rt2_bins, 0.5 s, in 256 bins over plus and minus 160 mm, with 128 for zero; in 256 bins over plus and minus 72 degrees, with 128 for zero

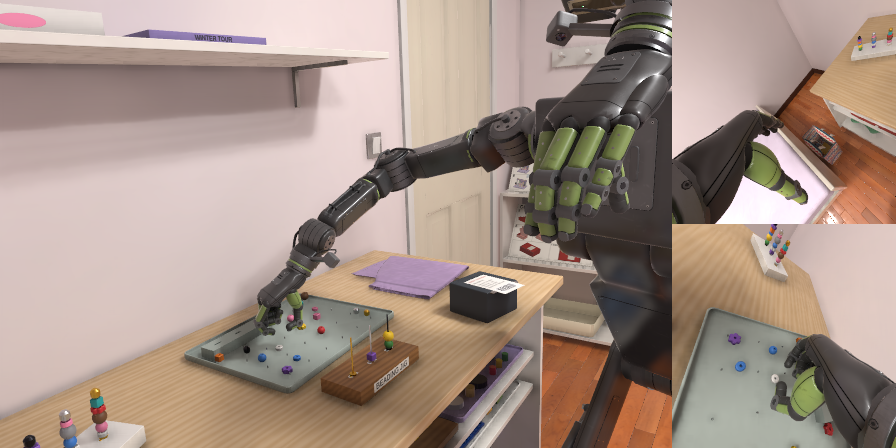R 509 -455 44, 3 0 -100, 100 -7 3, 12, tips 18 27 106, 18 67 108, 6 43 74, -10 41 66, -21 39 59. L 509 227 403, 0 0 -100, -100 0 0, 96, tips 15 12 123, 21 -106 124, 4 -106 125, -13 -107 122, -28 -104 102. Base. Camera 934 502 511, -51 -83 -22, -84 53 -7

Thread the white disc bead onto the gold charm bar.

0 131 125 121 128 128 123 221 128 128 128 128 128 128 128 128 128 128 128 128 128 128 128 128 128 128 128 128 128 0 128 128 128 128 128 128 128 128 128 128 128 128 128 128 128 128 128 128
